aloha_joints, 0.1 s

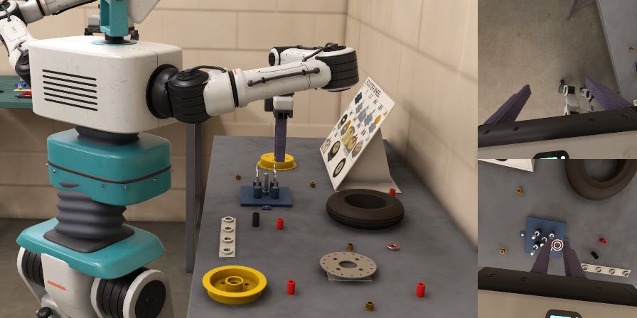R joints 106 48 -104 106 99 -85 111, 444 -222 988, -1 -1 -100, -81 -59 1, 26. L joints 131 64 -104 105 -66 108 -118, 387 334 1153, 0 0 -100, 32 -95 0, 128. Torso joints 390. Base. Camera -957 -1047 1486, 79 54 -30, 57 -82 2
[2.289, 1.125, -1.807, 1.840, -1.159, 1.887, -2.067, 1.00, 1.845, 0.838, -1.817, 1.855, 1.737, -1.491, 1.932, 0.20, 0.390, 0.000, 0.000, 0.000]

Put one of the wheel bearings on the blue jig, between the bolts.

[2.289, 1.124, -1.806, 1.840, -1.157, 1.886, -2.066, 1.00, 1.798, 0.721, -1.807, 1.800, 1.718, -1.451, 2.008, 0.00, 0.390, 0.000, 0.000, 0.000]
